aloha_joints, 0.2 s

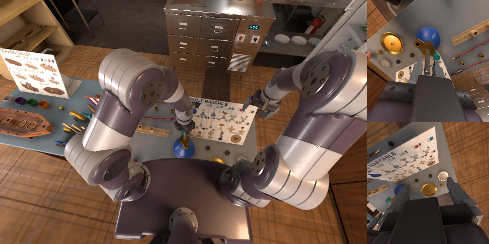R joints 22 -1 27 110 0 37 -1, 378 -318 396, 13 -5 -99, -36 -93 0, 94. L joints -36 10 31 113 0 26 166, 310 9 301, 0 0 -100, 75 66 0, 28. Torso joints 776. Base. Camera 7 1 935, 49 2 -87, 4 -100 0
[-0.620, 0.168, 0.549, 1.972, 0.006, 0.451, 2.904, 0.30, 0.386, -0.025, 0.475, 1.912, 0.006, 0.640, -0.017, 1.00, 0.776, 0.000, 0.000, 0.000]

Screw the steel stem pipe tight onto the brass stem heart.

[-0.620, 0.173, 0.548, 1.967, 0.006, 0.453, 2.904, 0.03, 0.385, -0.025, 0.475, 1.912, 0.005, 0.640, -0.016, 1.00, 0.776, 0.000, 0.000, 0.000]
